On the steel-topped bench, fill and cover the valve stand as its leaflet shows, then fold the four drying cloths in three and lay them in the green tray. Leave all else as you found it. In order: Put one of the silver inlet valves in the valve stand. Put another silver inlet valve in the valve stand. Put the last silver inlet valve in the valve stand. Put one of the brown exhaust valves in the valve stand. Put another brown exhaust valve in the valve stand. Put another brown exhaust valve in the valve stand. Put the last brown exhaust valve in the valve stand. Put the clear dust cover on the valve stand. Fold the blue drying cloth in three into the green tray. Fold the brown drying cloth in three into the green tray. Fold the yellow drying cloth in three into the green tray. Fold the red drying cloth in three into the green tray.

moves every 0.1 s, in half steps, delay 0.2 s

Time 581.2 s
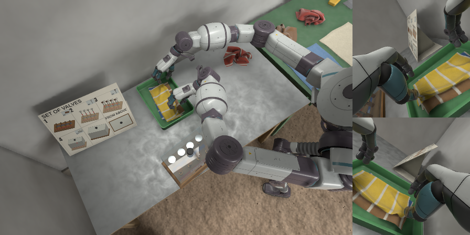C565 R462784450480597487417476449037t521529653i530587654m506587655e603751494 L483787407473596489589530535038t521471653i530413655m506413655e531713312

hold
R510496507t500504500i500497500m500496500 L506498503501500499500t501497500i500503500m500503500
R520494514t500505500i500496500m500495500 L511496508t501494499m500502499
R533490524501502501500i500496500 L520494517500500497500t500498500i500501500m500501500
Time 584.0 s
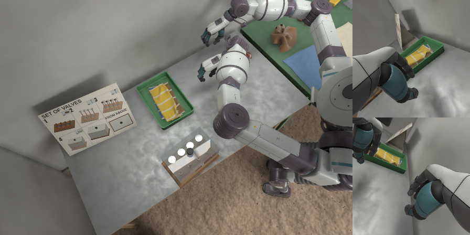C565 R539771505486599497403486478027t521535653i530582655m506582655e684742519 L528780448487599498592512536031t521468653i530416655m506416654e541714348

R572506547501518493500 L538510538503500494500
R574508545501522493500 L538508538504500496500
R574510542501524493500 L538510538504500496500
R572514541500526494500 L540512537503500494500
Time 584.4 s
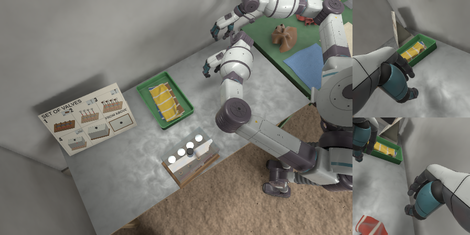C565 R554772514490599499401490490027t521535653i530582655m506582655e698740517 L536781456491600500593508536031t521468653i530416655m506416654e545716355

R571518539499526493500 L538514535503500494500
R568518537499524493500 L537514534503502494500
R561516532501522493500 L531512531503500494500e516508527
R552514527501520493500e541502487 L527510527503500494500
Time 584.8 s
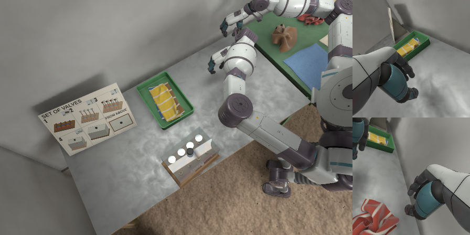C565 R568775522494600500400494508027t521535653i530582655m506582655e711739513 L544784464494600503593504536031t521468653i530416655m506416654e548720362

R545512523500518494500 L523510523
R538510521499516496500 L520510520503500497500
R533510518500512497500 L516508516
R524508513500510497500 L511504511501500499500
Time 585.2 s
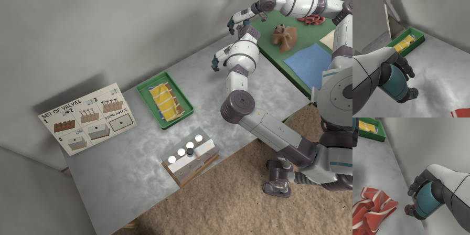C565 R579778528498600500402498521027t521535653i530582655m506582655e718739511 L549786469497600504593501536031t521468653i530416655m506416654e551721366

R517504508500506497500 L510504507
R508502503
L501500501
hold
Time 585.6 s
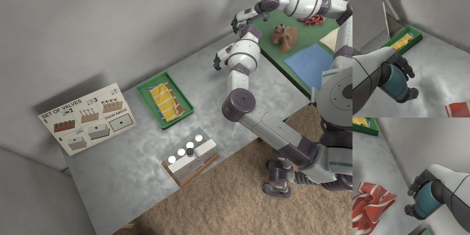C565 R584780530499600500404499527027t521535653i530582655m506582655e721738509 L552787471498600505593500536031t521468653i530416655m506416654e552722368

hold
hold
B500500495
B500500481
B500500462
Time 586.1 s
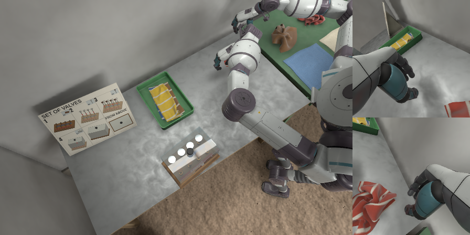C565 R584780531500600500404500527027t521535653i530582655m506582655e722738509 L552787472498600505593500536031t521468653i530416655m506416654e552722368

B500500450
L506500503 B500500449
L501500501500500500500 B500500461
B500500481
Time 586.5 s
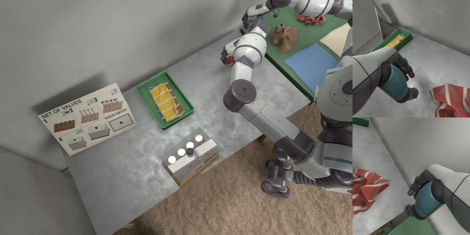C565 R608780541500600500408500539027t521535653i530582655m506582655e742738504 L569787487499600505597500525031t521468653i530416655m506416654e556722384

hold
hold
R497500500501502499500
hold
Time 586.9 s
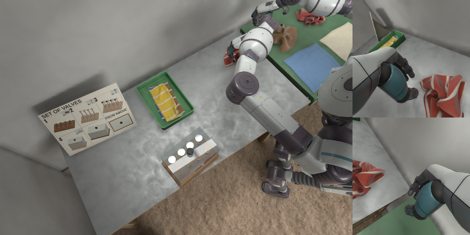C565 R614780543500600500409500542027t521535653i530582655m506582655e747738502 L573787490499600505598500522031t521468653i530416655m506416654e557722388

hold
hold
hold
hold
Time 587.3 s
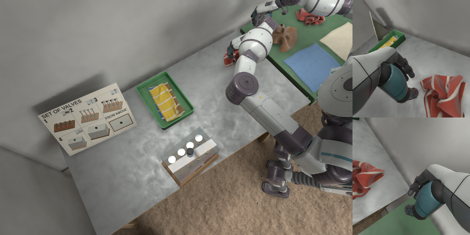C565 R614780544500600501409499543027t521535653i530582655m506582655e747738502 L573787490499600505598500521031t521468653i530416655m506416654e557722388

L496506501t500499500i500501500m500501500
L489514503497500500500
L480524506
L476528507496498499500
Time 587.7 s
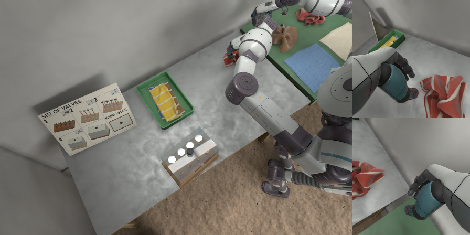C565 R614780544500600501409500542027t521535653i530582655m506582655e747738502 L572788491499600504598500521030t521467653i530417655m506417654e557723388

L476532507
L476532507497498500500
L477532506497498500500
L477530506
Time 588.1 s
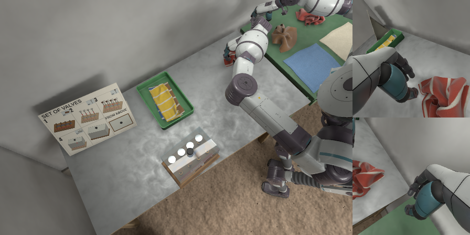C565 R614780544500600501409500543027t521535653i530582655m506582655e747738502 L568794492500600502597499522030t522467653i530417655m506417654e557727389

L480528506497500500500
L483524506e500522503
L489518503e497524500
L493512501e494528497
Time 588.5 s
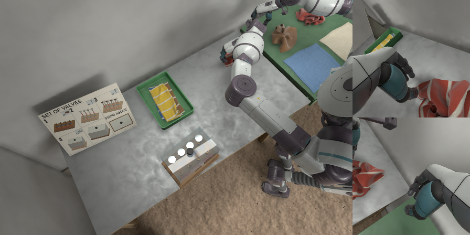C565 R614780544500600501409500543027t521535653i530582655m506582655e747738502 L563800493500600500597500523029t522467653i530417655m506417654e558731390

L494506500
hold
hold
hold
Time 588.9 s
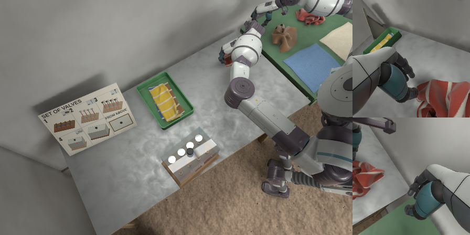C565 R614780544500600501409500542027t521535653i530582655m506582655e747738502 L562801493500600500597500523029t522467653i530417655m506417654e557734390

L501512504
L503526508
L503534511
L503532508
L501526504
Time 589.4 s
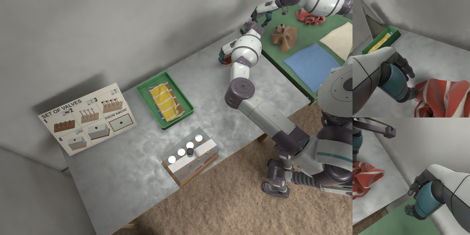C565 R614780544500600501409500543027t521535653i530582655m506582655e747738502 L563805494500600500597500523029t522467653i530417655m506417654e558737391

L501520501e500524500
L500510500
hold
hold
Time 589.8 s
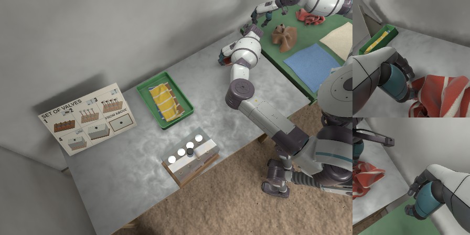C565 R614780544500600501409500543027t521535653i530582655m506582655e747738502 L563809495500600500597500523029t522467653i530417655m506417654e559741392

hold
L500502500
L500504500
L500506500
L500506500
L500506500
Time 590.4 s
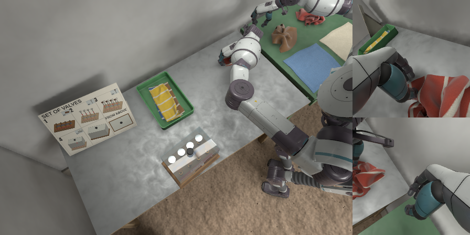C565 R614780544500600501409500543027t521535653i530582655m506582655e747738502 L563810495500600500597500523029t522467653i530417655m506417654e559742392

L500506500
L500506500
L500506500
L500506500
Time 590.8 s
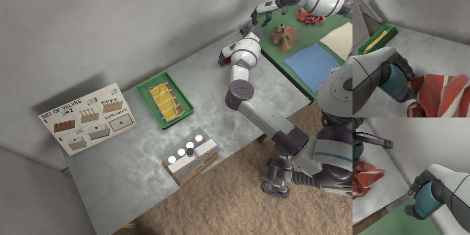C565 R614780544500600501409500543027t521535653i530582655m506582655e747738502 L563811495500600500597500523029t521467653i530417655m506417654e559742392

hold
Lt500501500
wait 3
L499506501499500499500
hold
hold
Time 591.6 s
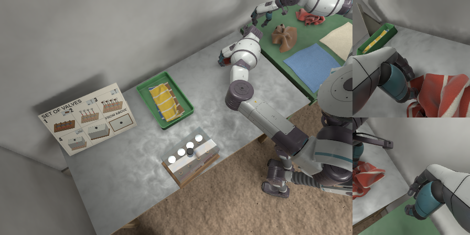C565 R614780544500600501409500543027t521535653i530582655m506582655e747738502 L563811495501600500597499523029t521467653i530417655m506417654e559743392

L500506500
L500506500500500500500i500499500
hold
hold
hold
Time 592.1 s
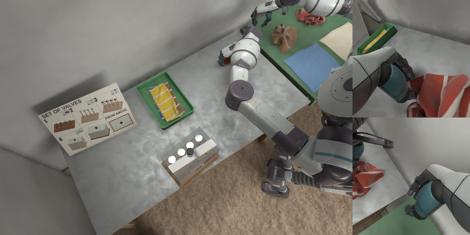C565 R614779543500600501409499543027t521535653i530582655m506582655e747738502 L563811495502600500597498523029t521467653i530417654m506417654e558743392

L500506500500500500500
L500506500500500497500
Lt500501501
hold
Li500499501
hold
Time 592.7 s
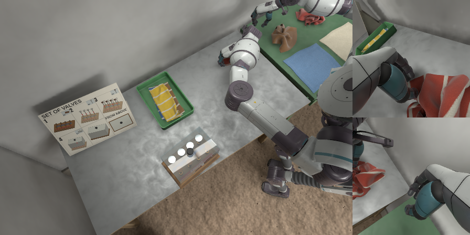C565 R614779543500600501409499542027t521535653i530582655m506582655e747738502 L563811495503600501597497523029t521467654i530417654m506417654e558743391

L500506500i500499501
Lt501501500
Li500498500
hold
Lt500497500i500502500m500501500
Lt500494500i500504500m500505500
hold
Lt500494500i500506500m500505500
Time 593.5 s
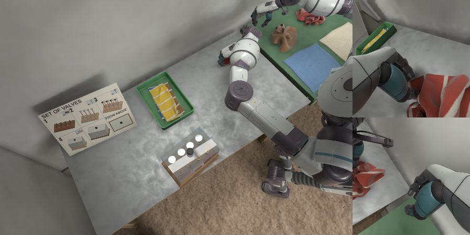C565 R614779543500600501409499542027t521535653i530582655m506582655e747738502 L563811495503600501597497523027t521466654i530418655m506418654e558743391

Lt500494500i500505500m500505500
Lt500494499i500505500m500505500
L500506500t500494500i500506500m500505500
Lt500494500i500505500m500505500
